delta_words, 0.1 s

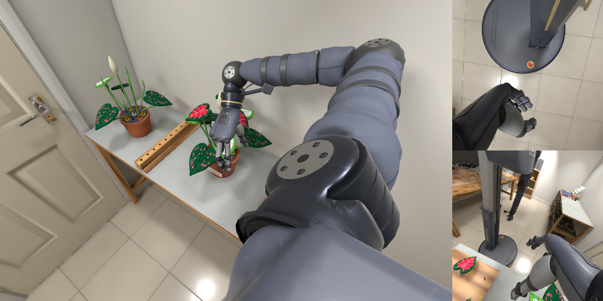R 29 485 409, 25 95 -17, -55 0 -84, 94, tips 15 -8 124, 24 101 125, 6 101 125, -10 40 66, -21 40 59. L -51 1042 -416, 22 59 -78, 9 -80 -59, 21, tips 15 -29 124, 21 -64 125, 4 -65 125, -12 -65 122, -28 -67 109. Base. Head -56 49. Camera 1636, 0 75 66, 100 0 0

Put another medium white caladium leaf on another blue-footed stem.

R right 48 down 28 away 12 tipnear 1 ccw 11 tipright 2 close 1t500500500i500500500m500500500r500500500l500500500 L right 0 open 1t500500500i500500500m500500501l500500500 B500500500
